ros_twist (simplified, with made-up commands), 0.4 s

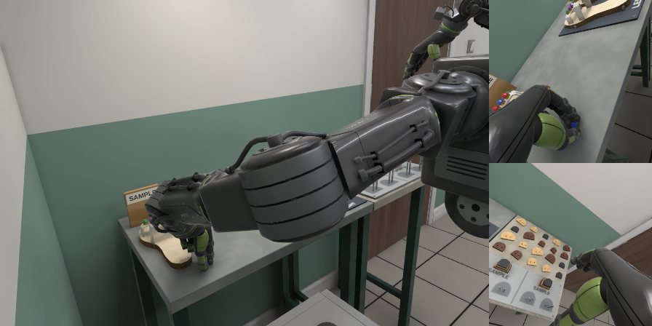R 393 -271 351, 0 0 -100, 100 0 0, 96, tips 15 -12 123, 21 106 124, 4 106 125, -13 107 122, -28 104 102. L 312 536 9, -3 -2 -100, -87 50 1, 6, tips 15 -36 125, 24 -57 126, 6 -57 125, -10 -40 65, -21 -39 59. Camera -267 688 424, 86 -40 -30, -44 -90 -7

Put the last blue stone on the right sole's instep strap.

right_twist: {linear: {x: 0.000, y: 0.001, z: 0.000}, angular: {x: 0.00, y: 0.00, z: 0.00}}
right_gripper: {position: 0.096}
right_thumb: {thumb_x: 0.000, thumb_y: 0.000, thumb_z: 0.000}
right_index: {index_x: 0.000, index_y: 0.000, index_z: 0.000}
right_middle: {middle_x: 0.000, middle_y: 0.000, middle_z: 0.000}
right_ring: {ring_x: 0.000, ring_y: 0.000, ring_z: 0.000}
right_little: {little_x: 0.000, little_y: 0.000, little_z: 0.000}
left_twist: {linear: {x: 0.001, y: 0.000, z: 0.018}, angular: {x: 0.00, y: 0.00, z: 0.00}}
left_gripper: {position: 0.000}
left_thumb: {thumb_x: 0.000, thumb_y: 0.000, thumb_z: 0.000}
left_index: {index_x: 0.000, index_y: 0.002, index_z: -0.003}
left_middle: {middle_x: 0.000, middle_y: 0.000, middle_z: 0.000}
left_ring: {ring_x: 0.000, ring_y: 0.000, ring_z: -0.007}
left_little: {little_x: -0.001, little_y: -0.003, little_z: -0.006}
